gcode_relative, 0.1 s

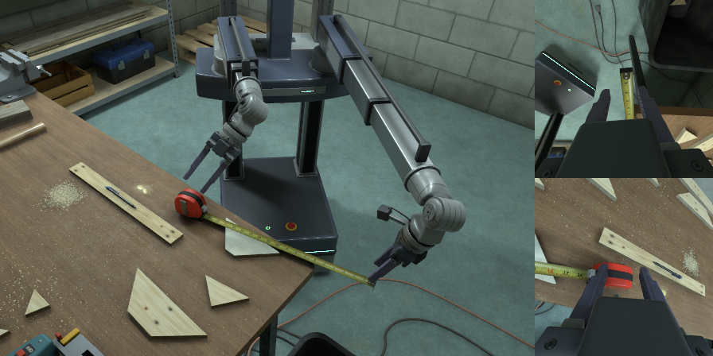R 577 -291 120, 32 -65 -69, -49 -74 46, 44. L 848 119 62, -20 -31 -93, 84 -54 0, 39. Camera 1429 -213 862, -75 10 -65, 10 99 2

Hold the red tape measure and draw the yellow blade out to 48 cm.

T1 G91 G1 X0.5 Y0.1 Z10.4 A-0.2 B-0.1 C0.0 S44.5
T2 G91 G1 X-0.5 Y0.3 Z10.2
